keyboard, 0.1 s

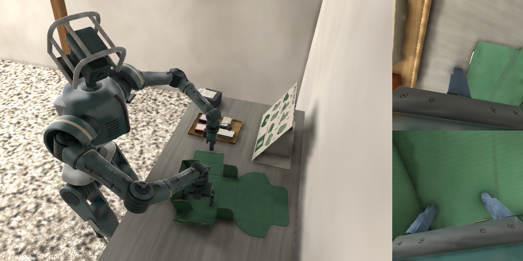R 35 1121 926, 2 100 10, 98 0 -18, 100. L 106 1123 1285, 1 100 0, -17 0 -98, 0. Base. Camera 1136, 1 62 79, 100 -2 0

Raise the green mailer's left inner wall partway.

R> x1
